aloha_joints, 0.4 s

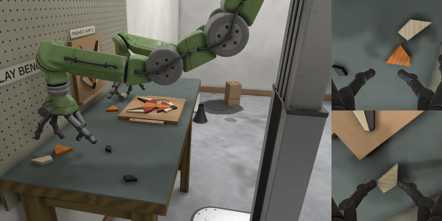R joints 2 26 10 63 137 123 79, 593 -215 29, 0 0 -100, 55 83 0, 126, tips 18 -99 131, 18 104 128, -18 25 147, -18 -27 147. L joints 10 20 30 49 137 123 -52, 594 287 55, 0 0 -100, 100 1 0, 126, tips 18 90 138, 18 -104 128, -18 -29 147, -18 28 147. Torso joints 796. Base. Camera 142 895 449, 20 -90 -39, -98 -22 0
[0.174, 0.355, 0.527, 0.849, 2.399, 2.143, -0.910, 1.00, 0.018, 0.090, 0.138, 0.018, -0.104, 0.128, -0.018, -0.029, 0.147, -0.018, 0.028, 0.147, 0.036, 0.453, 0.179, 1.106, 2.397, 2.152, 1.371, 1.00, 0.018, -0.099, 0.131, 0.018, 0.104, 0.128, -0.018, 0.025, 0.147, -0.018, -0.027, 0.147, 0.796, 0.000, 0.000, 0.000]

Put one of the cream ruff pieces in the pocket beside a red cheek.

[0.174, 0.352, 0.529, 0.851, 2.398, 2.145, -0.911, 1.00, 0.018, 0.091, 0.138, 0.018, -0.104, 0.128, -0.018, -0.028, 0.147, -0.018, 0.028, 0.147, -0.061, 0.216, 0.353, 1.354, 2.170, 2.485, 1.459, 1.00, 0.018, -0.099, 0.132, 0.018, 0.104, 0.127, -0.018, 0.019, 0.146, -0.018, -0.021, 0.146, 0.796, 0.000, 0.000, 0.000]
